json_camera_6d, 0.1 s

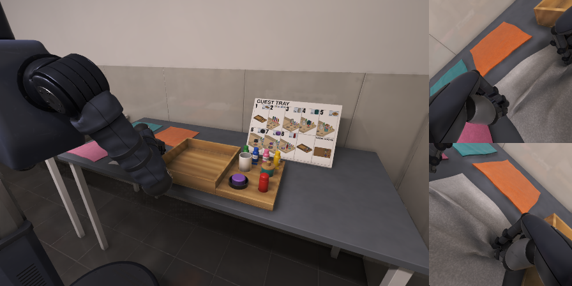R -310 73 1046, -6 88 48, 20 -46 87, 0, tips 12 40 123, 22 51 126, 4 60 123, -12 50 122, -28 52 110. L -476 1 1091, 10 91 41, -59 38 -71, 0, tips 13 -41 124, 22 -49 125, 4 -51 125, -13 -51 122, -27 -53 109. Base. Camera 534, -2 -90 -43
{"right": {"position": [-0.310, 0.073, 1.046], "rotation": [-0.978, -0.147, 0.152, 0.203, -0.456, 0.867], "gripper": 0.000, "thumb": [0.012, 0.040, 0.123], "index": [0.022, 0.051, 0.126], "middle": [0.004, 0.060, 0.123], "ring": [-0.012, 0.050, 0.122], "little": [-0.028, 0.052, 0.110]}, "left": {"position": [-0.476, 0.001, 1.091], "rotation": [0.803, 0.168, -0.572, -0.588, 0.383, -0.712], "gripper": 0.000, "thumb": [0.013, -0.041, 0.124], "index": [0.022, -0.049, 0.125], "middle": [0.004, -0.051, 0.125], "ring": [-0.013, -0.051, 0.122], "little": [-0.027, -0.053, 0.109]}, "base": [0.000, 0.000, 0.000]}

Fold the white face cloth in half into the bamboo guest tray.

{"right": {"position": [-0.309, 0.076, 1.046], "rotation": [-0.977, -0.147, 0.153, 0.204, -0.452, 0.868], "gripper": 0.011, "thumb": [0.015, 0.026, 0.125], "index": [0.022, 0.070, 0.128], "middle": [0.004, 0.078, 0.126], "ring": [-0.013, 0.073, 0.124], "little": [-0.031, 0.072, 0.113]}, "left": {"position": [-0.475, 0.001, 1.091], "rotation": [0.801, 0.170, -0.573, -0.590, 0.381, -0.712], "gripper": 0.000, "thumb": [0.015, -0.044, 0.123], "index": [0.022, -0.049, 0.125], "middle": [0.004, -0.051, 0.125], "ring": [-0.013, -0.051, 0.122], "little": [-0.027, -0.053, 0.109]}, "base": [0.000, 0.000, 0.000]}
